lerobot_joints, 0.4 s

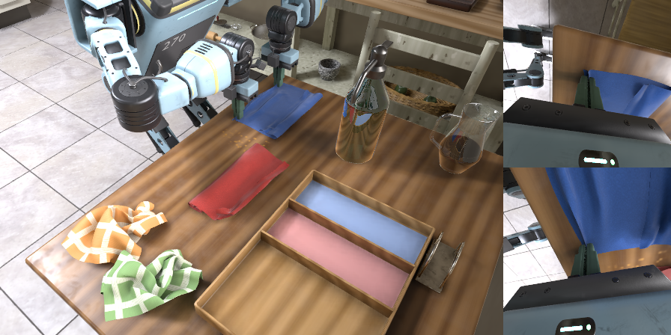R joints 116 32 -87 122 83 -93 0, 407 -96 773, 0 -1 -100, 100 0 0, 2. L joints 125 36 -97 125 -94 85 0, 403 118 773, 0 1 -100, 100 0 0, 2. Torso joints 280. Base. Camera 990 -780 1446, -43 56 -71, 79 61 0
{"right_j1.pos": 115.7, "right_j2.pos": 31.8, "right_j3.pos": -86.6, "right_j4.pos": 122.4, "right_j5.pos": 82.8, "right_j6.pos": -93.4, "right_j7.pos": 0.0, "right_grip.pos": 2, "left_j1.pos": 125.0, "left_j2.pos": 35.8, "left_j3.pos": -96.6, "left_j4.pos": 125.2, "left_j5.pos": -93.7, "left_j6.pos": 84.9, "left_j7.pos": -0.3, "left_grip.pos": 2, "t1.pos": 280.0, "forward.pos": 0.0, "left.pos": 0.0, "turn_left.pos": 0.0}

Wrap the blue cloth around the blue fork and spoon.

{"right_j1.pos": 115.5, "right_j2.pos": 31.8, "right_j3.pos": -86.9, "right_j4.pos": 122.2, "right_j5.pos": 82.6, "right_j6.pos": -93.3, "right_j7.pos": -0.2, "right_grip.pos": 5, "left_j1.pos": 124.7, "left_j2.pos": 35.7, "left_j3.pos": -96.9, "left_j4.pos": 125.1, "left_j5.pos": -94.0, "left_j6.pos": 84.7, "left_j7.pos": -0.3, "left_grip.pos": 4, "t1.pos": 279.8, "forward.pos": 0.0, "left.pos": 0.0, "turn_left.pos": 0.0}
